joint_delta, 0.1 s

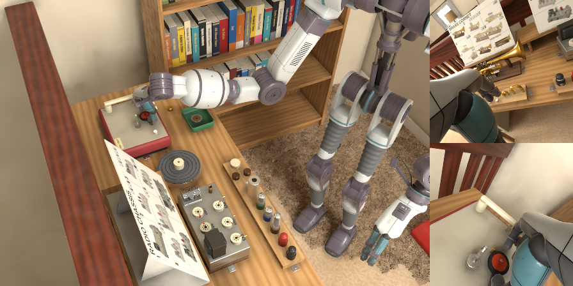R joints 29 11 23 88 -36 -101 66, 588 -619 80, 0 -1 -100, -22 -98 1, 33, tips 24 21 138, 23 95 139, 9 55 91. L joints 61 78 -71 125 43 -58 58, 556 356 213, 0 0 -100, -100 0 0, 119, tips 21 14 152, 30 -130 154, 6 -130 154. Torso joints 569. Base. Camera 1369 478 1404, -48 -45 -75, -68 73 0

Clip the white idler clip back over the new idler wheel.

R508501494517496477489499t500500500i500500500m500500501 Li500500500m500500500 B500500500
